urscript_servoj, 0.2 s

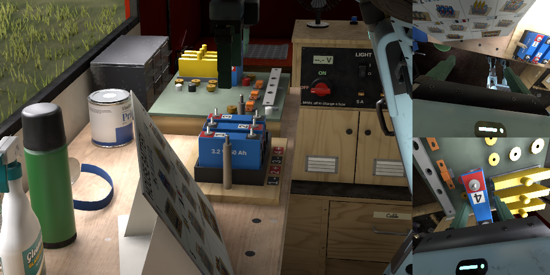R joints 121 70 -100 89 94 -91 -71, 480 -485 152, 0 0 -100, 100 -1 0, 56. L joints 3 126 36 111 -51 92 -142, 375 339 345, 0 0 -100, 0 -100 0, 110. Torso joints 468. Base. Camera 228 1389 669, 16 -91 -39, -99 -17 -2
servoj([2.1033, 1.2266, -1.7492, 1.5552, 1.6441, -1.5872, -1.2405]) # right
rq_move(126) # right
servoj([0.0548, 2.2070, 0.6345, 1.9342, -0.8948, 1.6003, -2.4781]) # left
rq_move(0) # left
set_torso([0.468])
set_base([0.000, 0.000, 0.0000])

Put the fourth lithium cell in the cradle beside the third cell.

servoj([2.0943, 1.2284, -1.7498, 1.5546, 1.6411, -1.5785, -1.2430]) # right
rq_move(218) # right
